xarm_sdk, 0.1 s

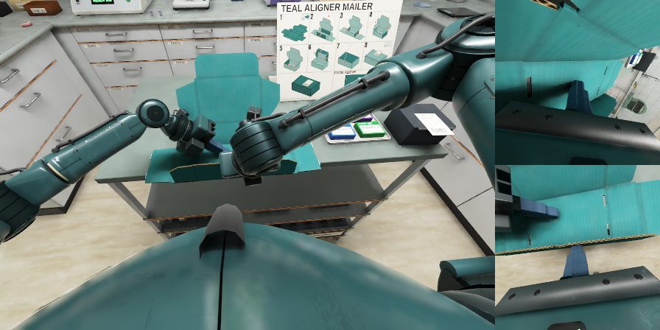R 391 -27 936, 49 4 -87, 9 -100 0, 0. L 488 25 895, 1 -72 -70, -2 -70 72, 0. Base. Head -5 52. Camera 101 -7 1321, 62 -5 -79, -9 -100 0
right.set_servo_cartesian([390.7, -27.4, 935.5, 179.9, -29.3, 5.3])
right.set_gripper_position(0)
left.set_servo_cartesian([488.0, 25.4, 895.2, 134.2, -1.3, -0.3])
left.set_gripper_position(0)
base.move(0.0, 0.0, 0.0)
head.move(-5.1, 52.0)

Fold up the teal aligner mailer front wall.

right.set_servo_cartesian([418.7, -26.9, 933.5, 179.9, -29.6, 5.3])
left.set_servo_cartesian([486.2, 28.3, 878.4, 135.9, -0.1, -0.1])
left.set_gripper_position(4)
base.move(0.1, 0.0, 0.0)
head.move(-5.0, 51.9)
